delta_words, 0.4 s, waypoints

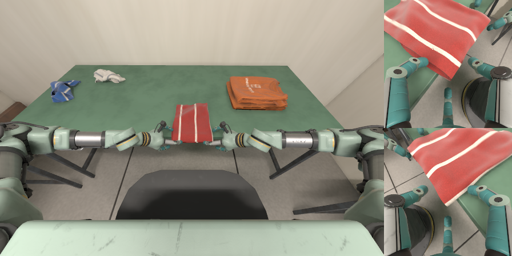R 107 557 352, -61 67 42, 77 37 52, 88, tips 0 -52 146, 44 26 147, -45 26 147. L -99 557 356, 61 67 42, 77 -38 -52, 87, tips 0 52 147, 45 -26 147, -44 -26 147. Base. Head 0 52. Camera 1363, 0 79 61, 100 0 0

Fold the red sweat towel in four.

R left 42 down 3 away 29 tipaway 0 open 1i500500500m500500500 L right 42 down 2 away 29 open 1i500500500m500500500 B500500500 E499500
